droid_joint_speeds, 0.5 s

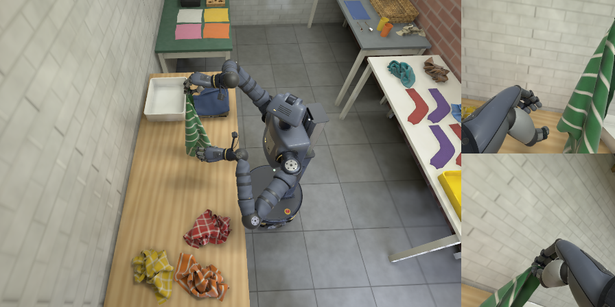R joints 136 24 -76 89 54 -106 65, 527 -122 587, 61 -20 -77, 73 -24 64, 0, tips 17 46 122, 21 56 126, 4 51 125, -13 48 121, -28 49 109. L joints 79 41 -52 135 38 -79 107, 500 39 338, 43 -70 -57, -89 -26 -37, 41, tips 15 -19 124, 21 -75 125, 4 -75 125, -13 -76 121, -28 -77 109. Torso joints 589. Base. Camera 481 768 1423, -9 -52 -85, -98 18 -1

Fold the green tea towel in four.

[0.00, 0.00, 0.00, 0.00, 0.00, 0.00, 0.00, 1.00, 0.000, 0.000, 0.000, 0.000, 0.000, 0.000, 0.000, 0.000, 0.000, 0.000, 0.000, 0.000, 0.000, 0.000, 0.000, 0.02, -0.10, 0.08, 0.04, 0.17, -0.49, 0.47, 0.57, 0.000, 0.000, 0.000, 0.000, 0.000, 0.000, 0.000, 0.000, 0.000, 0.000, 0.000, 0.000, 0.000, 0.000, 0.000, -0.001, 0.000, 0.000, 0.000]
